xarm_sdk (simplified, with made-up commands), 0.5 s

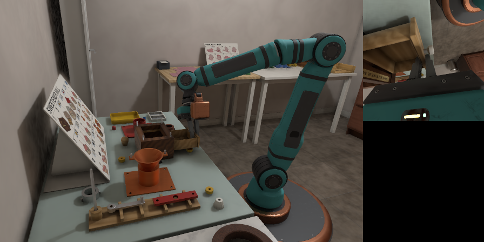R 441 -101 56, 10 50 -86, -98 18 -1, 11. Base. Camera 957 650 506, -47 -79 -39, -87 50 4
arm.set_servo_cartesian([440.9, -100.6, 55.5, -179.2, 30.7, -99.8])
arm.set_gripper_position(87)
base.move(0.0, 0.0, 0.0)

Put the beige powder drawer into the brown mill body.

arm.set_servo_cartesian([451.1, -101.1, 57.6, -179.3, 30.7, -100.7])
arm.set_gripper_position(3)
